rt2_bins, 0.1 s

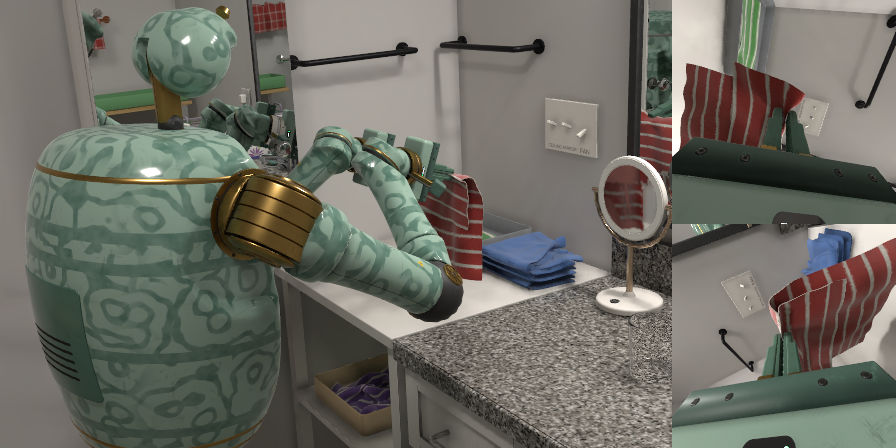R 634 -22 1134, 95 11 -30, -31 10 -95, 2. L 673 122 1126, 95 -1 -32, 32 -9 94, 8. Base. Camera -546 -1088 1508, 62 74 -28, 75 -66 -7

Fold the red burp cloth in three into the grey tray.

0 128 128 128 128 128 128 255 128 128 128 127 127 128 243 128 128 128
